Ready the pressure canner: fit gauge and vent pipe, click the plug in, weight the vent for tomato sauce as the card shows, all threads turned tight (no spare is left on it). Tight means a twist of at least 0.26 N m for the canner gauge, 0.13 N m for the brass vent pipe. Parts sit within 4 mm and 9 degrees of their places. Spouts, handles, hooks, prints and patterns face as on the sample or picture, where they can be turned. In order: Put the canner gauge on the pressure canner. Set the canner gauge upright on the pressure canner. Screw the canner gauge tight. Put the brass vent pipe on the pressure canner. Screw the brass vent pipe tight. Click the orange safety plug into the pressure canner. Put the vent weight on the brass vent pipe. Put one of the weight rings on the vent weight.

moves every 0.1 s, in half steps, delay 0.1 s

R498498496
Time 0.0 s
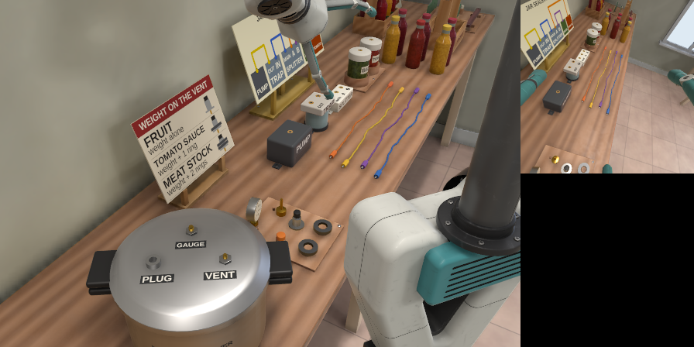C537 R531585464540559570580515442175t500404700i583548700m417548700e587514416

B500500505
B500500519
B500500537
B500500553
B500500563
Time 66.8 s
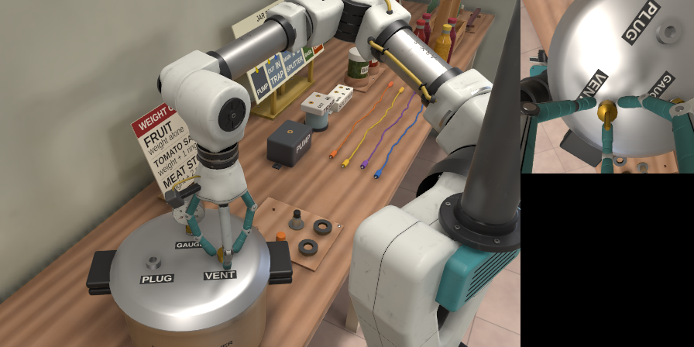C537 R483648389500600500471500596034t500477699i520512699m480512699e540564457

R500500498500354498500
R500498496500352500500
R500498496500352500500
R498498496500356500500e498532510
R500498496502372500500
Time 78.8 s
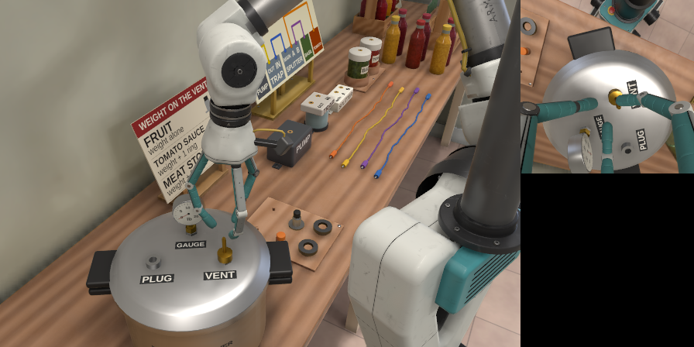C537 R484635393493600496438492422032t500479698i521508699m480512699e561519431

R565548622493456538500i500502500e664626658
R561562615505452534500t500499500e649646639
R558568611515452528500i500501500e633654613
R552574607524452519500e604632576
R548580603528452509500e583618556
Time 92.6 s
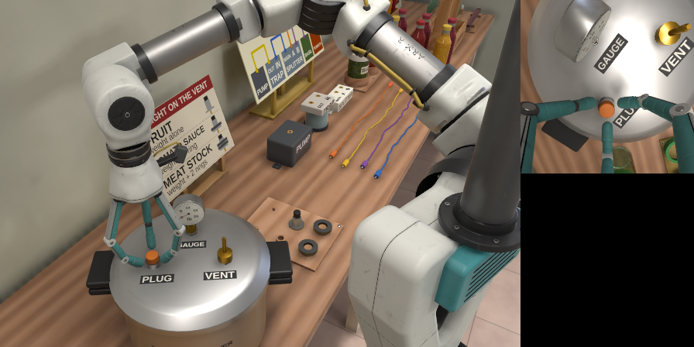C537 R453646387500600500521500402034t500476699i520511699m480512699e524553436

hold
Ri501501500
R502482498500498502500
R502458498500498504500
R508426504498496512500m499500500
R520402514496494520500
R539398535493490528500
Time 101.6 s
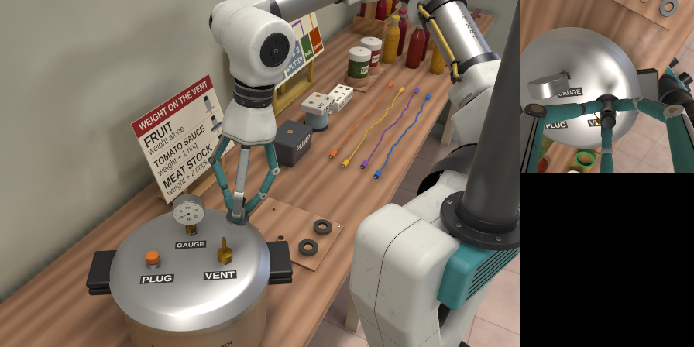C537 R488630397489599492583505444016t500487698i513507698m487507699e566549461

R466482427512498482500e410460426
R475500445510498488500e431480446
R487512468506500492500
R494512484
hold
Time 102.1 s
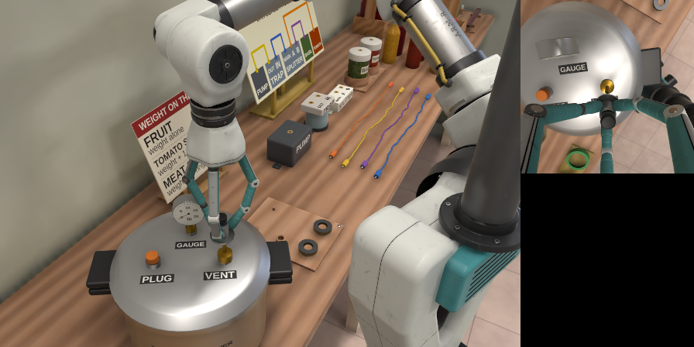C537 R483629385500600500584500445016t500487698i513507698m487507699e546541447

Rt500509497i484493494m518492493
R500498498
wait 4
R500500496
hold
hold
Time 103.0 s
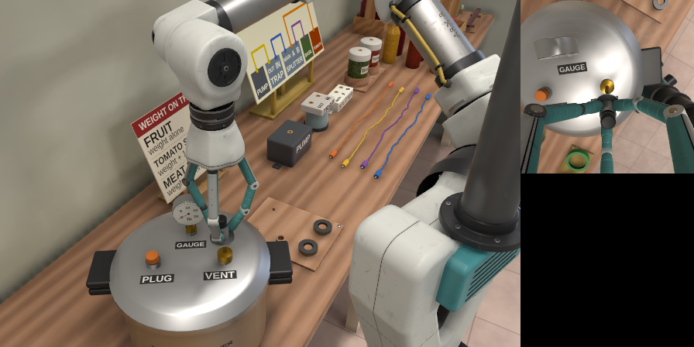C537 R483629385500600500584500445016t500487698i513507698m487507699e545541446

R498500500
R498500504
R500502508500498500500
R500502510
R500502512
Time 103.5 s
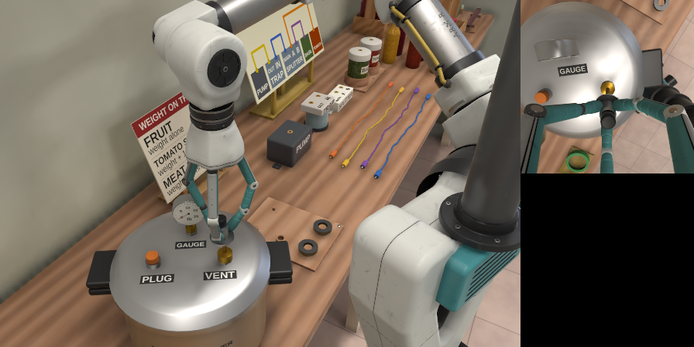C537 R483630386500600500584500446016t500487698i513507698m487507699e546541447

R500502510
R500504510
R500506508
R500508506t500509498m519493493
R500510502
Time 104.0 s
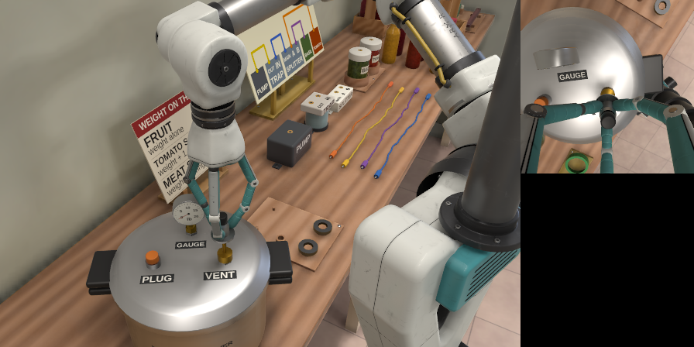C537 R483631389500600500584500446016t500487698i513507698m487507699e547543449

R500512498502500500500
R500512496
R500512496
R500512496
R500514498
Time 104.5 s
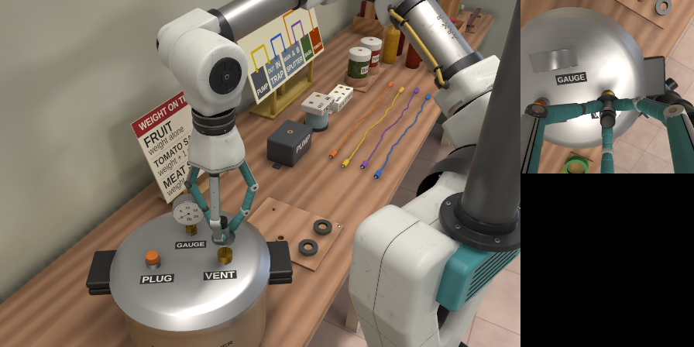C537 R483634389500600501584500446016t500487698i513507698m487507699e546544449

R500514498
R500514496
R500512496
R500512496
R498512498
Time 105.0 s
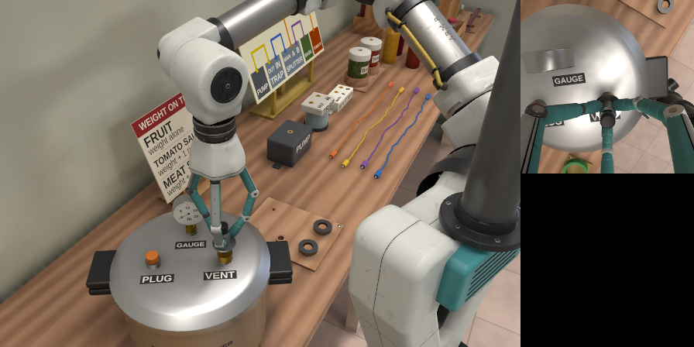C537 R483637389500600500584500446016t500487698i513507698m487507699e545545449

R498514498
R498514498
R500512496
R500512496i483494494m518491493
R500514496
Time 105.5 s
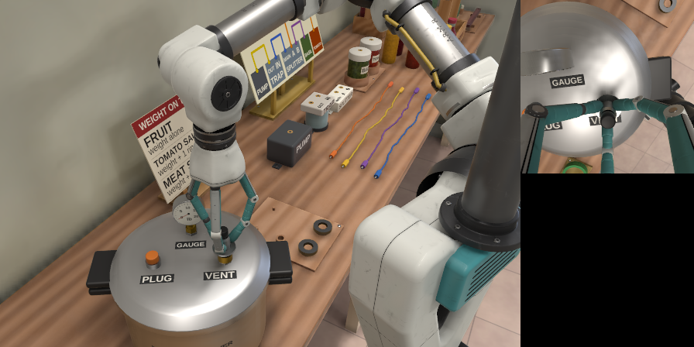C537 R483640389500600501584500446016t500487698i513507698m487508699e544546450

R500498498
hold
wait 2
R500498496
hold
Rt500507498i487495496m514494495
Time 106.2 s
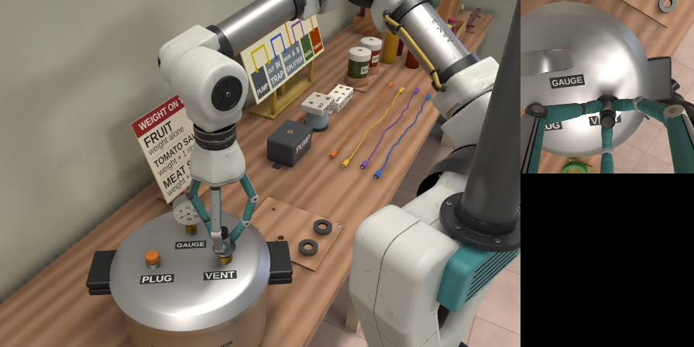C537 R483640389500600501584500446016t500487698i513507698m487507699e544546450

Rt500502500i496498499m505498499
Rt500499500i501500500m499500500
Rt500499500i501501500m499501500
Rt500498500i501501500m499501500
Rt500498500i501501500m498501500
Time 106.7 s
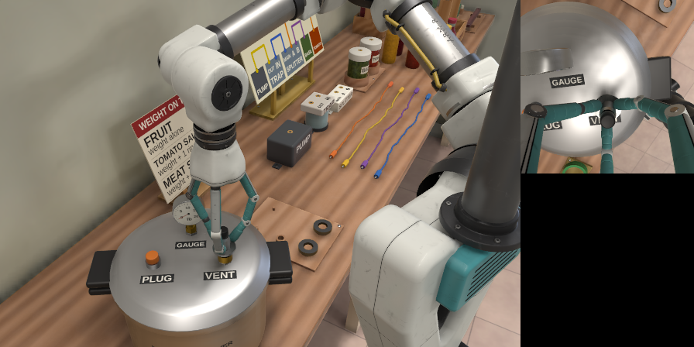C537 R483640389500600501584500446020t500485699i515508699m485508699e544546450

Rt500494500i504503500m495503500
Rt500488500i510506500m491506500
Rt500484500i514508500m487508500
Rt500488500
hold
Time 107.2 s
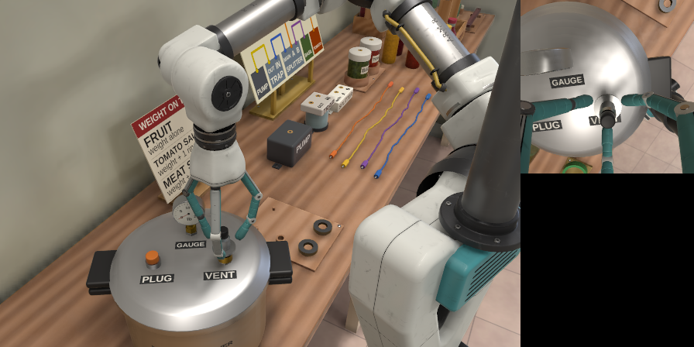C537 R483640389500600501584500446050t500469699i527515699m473516699e544546450

Rt500498500m498501500
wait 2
R500494496
R500476496
R502452500498500502500
R516436514494500508500
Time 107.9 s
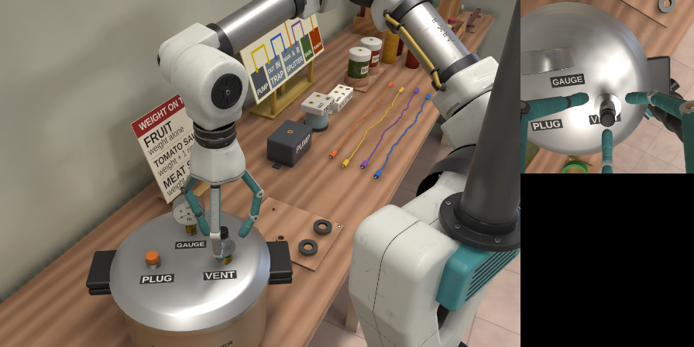C537 R483638389500600500584500446057t500465699i530517699m470517699e544546450

R533436537488502516500
R557466563481502526500
R574504584479502532500
R584538594481504532500
R584556592485504528500e690592574
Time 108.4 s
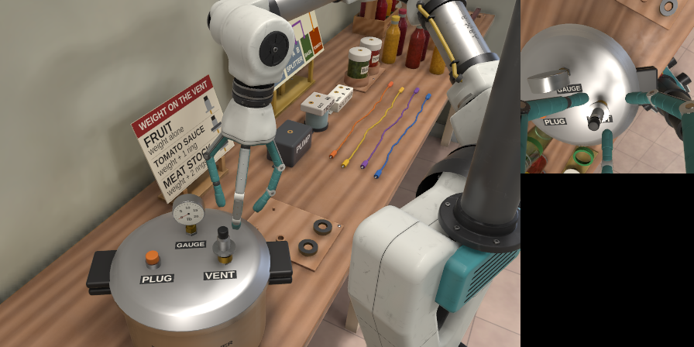C537 R491631400485598490583507445057t500465699i530517699m470517699e566548461

R580566586491504524500e677588548
R576570582498504518500
R572574580502506512500
R568578578506506504500
R566582576510506496500
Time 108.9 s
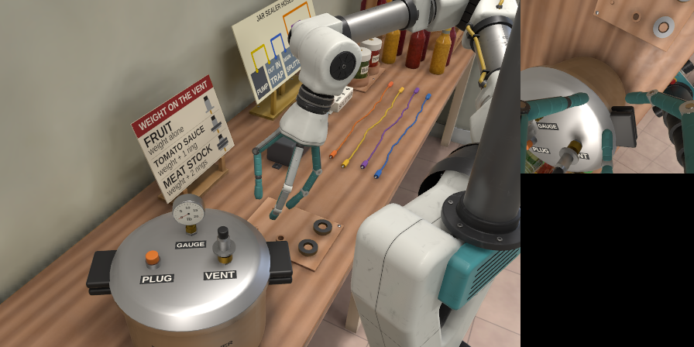C537 R507645418470594486579517441057t500465699i530517699m470517699e602566472

R562584571512506488500
R556588567514506480500e538530499
R551590563515506474500
R543588555513504472500
R535584545511502470500
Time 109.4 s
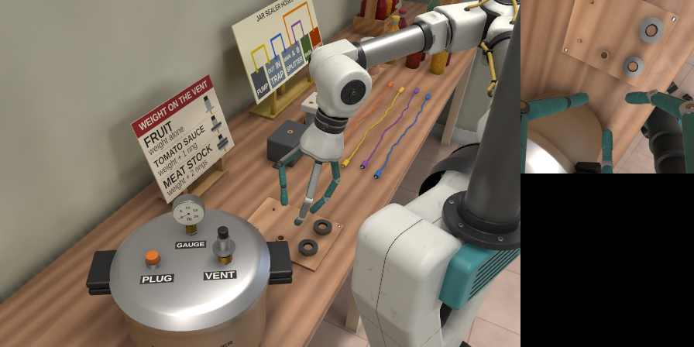C537 R520663433479598495578514439057t500465699i530517699m470517699e614576472

R527578535509502472500
R517572524507502474500
R510562514504502480500e452510509
R504550506504502484500e460508509
R502530500
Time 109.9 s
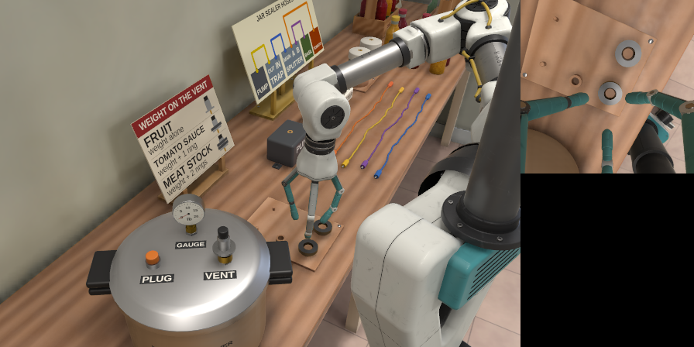C537 R526678440496600499579503439057t500465699i530517699m470517699e606579474

R500514498502500496500
hold
hold
hold
R500520496
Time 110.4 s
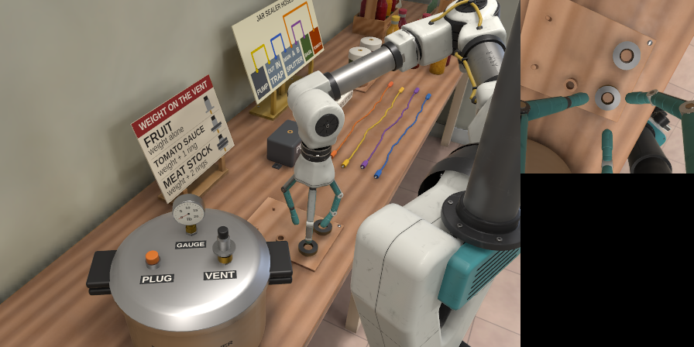C537 R526682441500600500579500439057t500465699i530517699m470517699e602580475

R500542496
R500562494
R500566496
R500560496
R500550496e492522504
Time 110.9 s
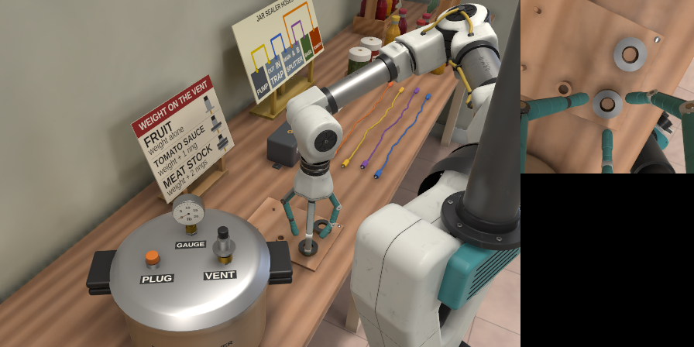C537 R526692440500600500579500439057t500465699i530517699m470517699e599584476

R500532496
hold
hold
R500498498
hold
hold
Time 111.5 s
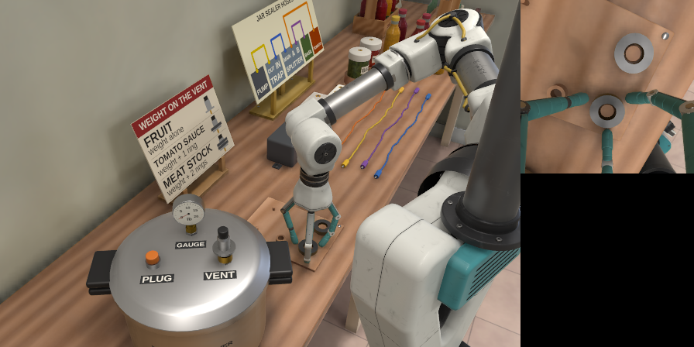C537 R526698440500600500579500439057t500465699i530517699m470517699e597587476

Rt500505500i496498500m504498500
Rt500509500
Rt500504500m504498500
Rt500504500i497498500m504498500
Ri497498500m504498500
Ri497498500m503498500
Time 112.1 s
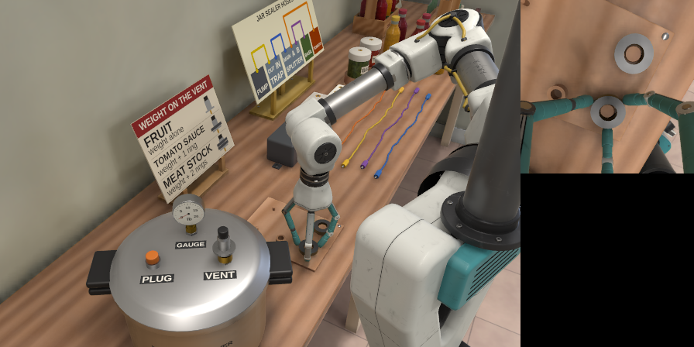C537 R526698440500600500579500439045t500472699i526515699m475515699e597587476

Rt500504499i495497499m506497498
Rt500509498i488493497m512493497
Rt500513497i483490495m517490495
Rt500512497
Rm515491495
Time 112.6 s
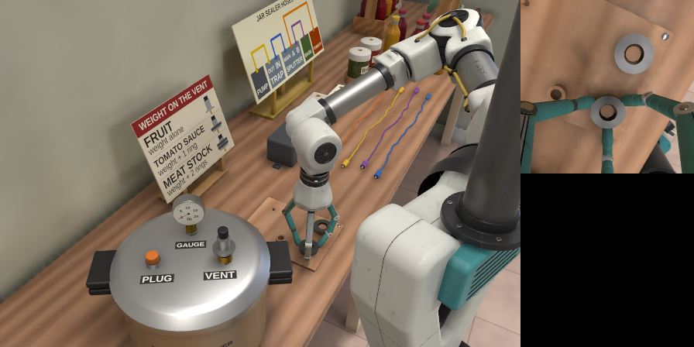C537 R526698440500600500579500439040t500475699i524513699m478513699e597587476

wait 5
R500484498
R500460498
R496428492498500508500
R490400482496498518500
R483384468493498528500e588468484
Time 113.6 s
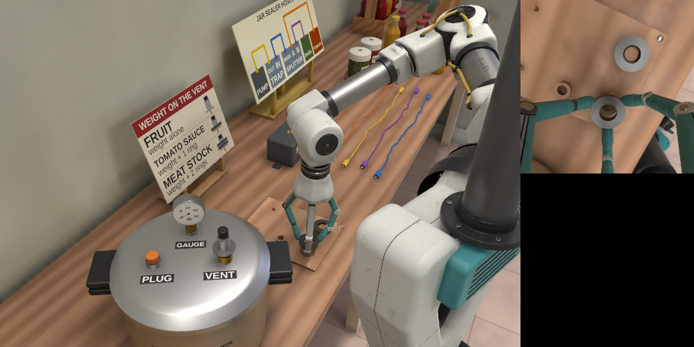C537 R526693440499600500579501439040t500475699i524513699m478513699e600585476

R473378455491496534500e580470480
R463380443491494534500e560470481
R455384435489492530500e540474487
R448388429487492524500e510472492
R444392427488490518500e484466496
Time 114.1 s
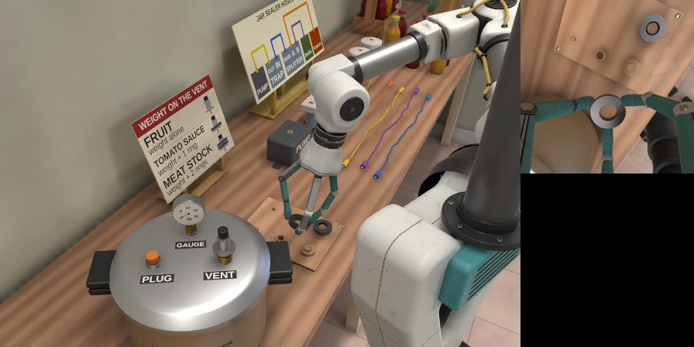C537 R518667430476597493579516441040t500475699i524513699m478513699e612578473

R440396423490490512500
R436398421492490506500
R434400416494490498500
R430402414496490490500
R428406410502490484500e365418473
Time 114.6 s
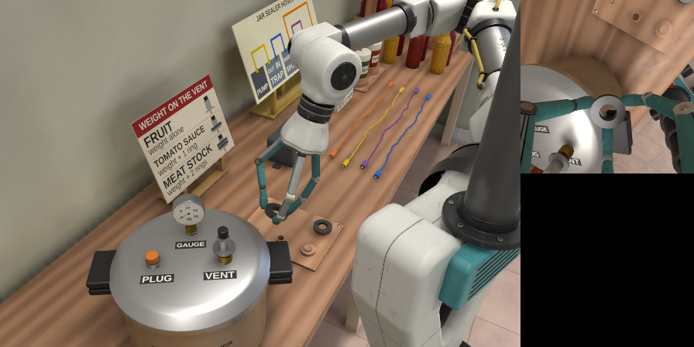C537 R506647416471595486582517445040t500475699i524513699m478513699e601568472

R426410408506492480500e351410455
R426418406513492476500e347408439
R428426410515494474500i483491495m514490496e350418425
R434442416517494474500e360432419
R440458423516496478500e376446417
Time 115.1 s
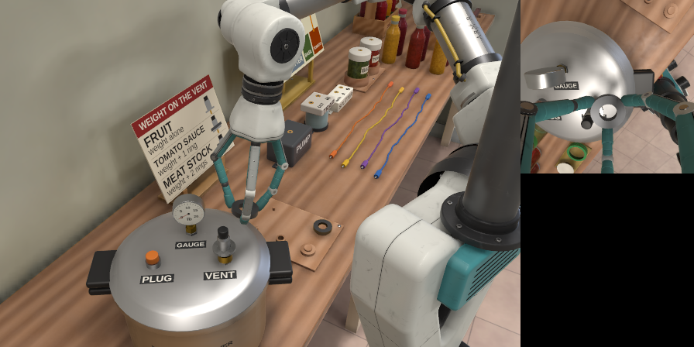C537 R491628396488599491587506451040t500475699i524514699m477513699e569549462

R453482437514498482500e400464428
R467508455512498486500
R483520476
R494518490504500496500i485491495m516491495
hold
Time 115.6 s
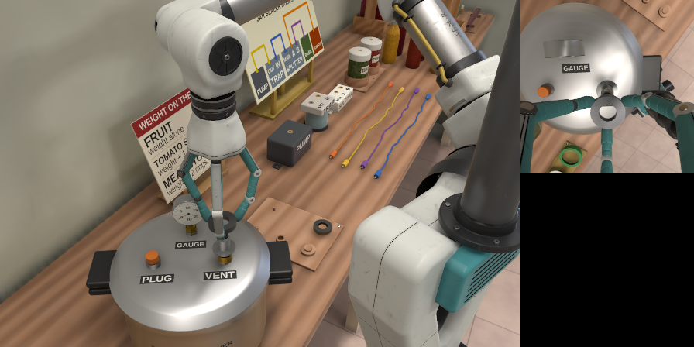C537 R483627387500600500588500453040t500475699i523514699m477513699e548542448

hold
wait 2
R498498498
R498500500
R498502504
R498504506
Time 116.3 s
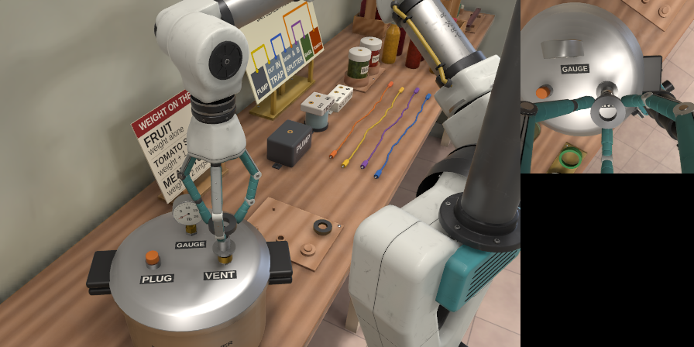C537 R483628387500600500588500453040t500475699i523514699m477513699e547542448

R498504508
R498506506
R498506504
R498508500
R500510498i485490495m516491495
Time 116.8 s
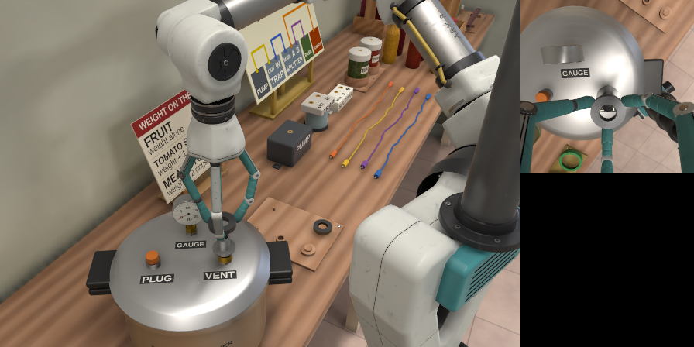C537 R483629389500600500588500453040t500475699i523514699m477513699e547543449

R500512498
R500514498
R500514498
R500514496
R500512496
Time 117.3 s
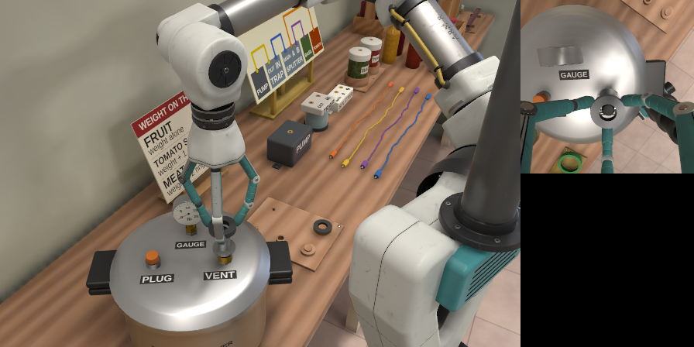C537 R483632389500600500588500453040t500475699i524513699m477513699e546544449

R500512496
R500512496
R500514496
R500514496
R500512496
